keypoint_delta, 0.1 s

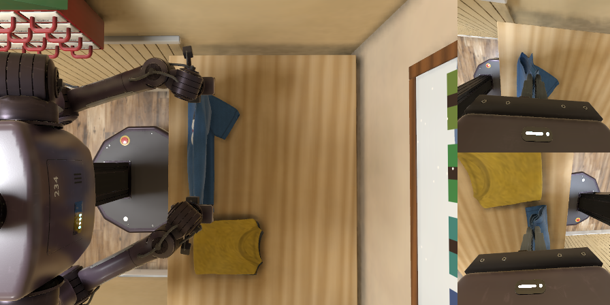R -115 1141 -138, 6 100 -2, -100 6 1, 4. L -112 1144 226, 6 99 16, 100 -6 -1, 5. Base. Camera 2092, -2 100 3, 100 2 0

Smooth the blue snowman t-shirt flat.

R509511501503499497494499497 L508509502503501497494501497 B500500500
